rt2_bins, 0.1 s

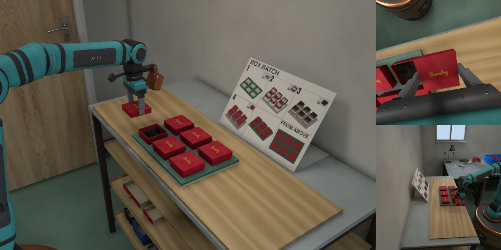R 597 345 118, -1 0 -100, -21 98 1, 87. Camera 348 -932 780, 30 81 -50, 94 -34 0

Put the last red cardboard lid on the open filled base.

0 134 111 126 128 128 129 56
